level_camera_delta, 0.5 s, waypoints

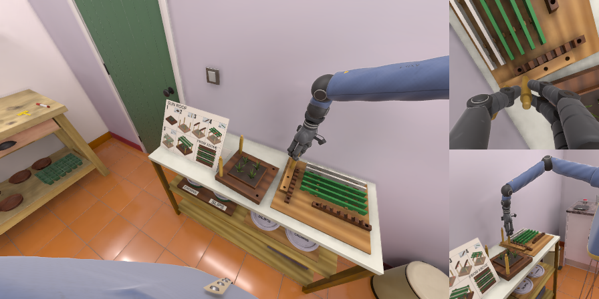R 365 612 577, 0 100 0, -86 0 -51, 9, tips 0 -16 177, 15 15 178, -15 14 178. Base. Camera 746, 0 71 71, 100 0 0

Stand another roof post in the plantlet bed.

R499483500500500500491t500510496i500492497m500492497 B500500500
